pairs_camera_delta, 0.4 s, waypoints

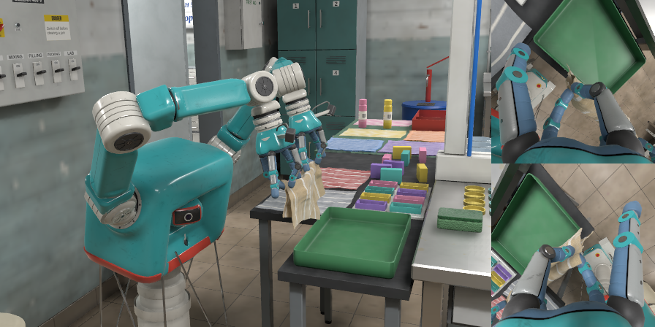R 90 45 1141, 31 94 11, -88 24 42, 0, tips 0 -6 121, 83 0 119, 0 8 121, -75 0 122. L 174 -6 1331, 32 94 11, 87 -24 -44, 0, tips 0 5 122, 75 0 122, 0 -8 122, -75 0 122. Base. Camera 509, -3 -97 -24

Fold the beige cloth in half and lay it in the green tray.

R: position x=-3 y=-2 z=+0 rotation rx=+0.0 ry=+0.0 rz=-0.3 grip=-1 thumb thumb_x=+0 thumb_y=+17 thumb_z=-12 index index_x=+2 index_y=+0 index_z=-1 middle middle_x=+0 middle_y=-25 middle_z=-19 ring ring_x=+0 ring_y=+0 ring_z=+0 | L: position x=-3 y=-1 z=+0 rotation rx=+0.0 ry=+0.1 rz=-0.2 thumb thumb_x=+0 thumb_y=-19 thumb_z=-14 index index_x=+0 index_y=+0 index_z=+0 middle middle_x=+0 middle_y=+27 middle_z=-22 ring ring_x=+0 ring_y=+0 ring_z=+0 | base forward=-2 left=+3 turn_left=-2.8
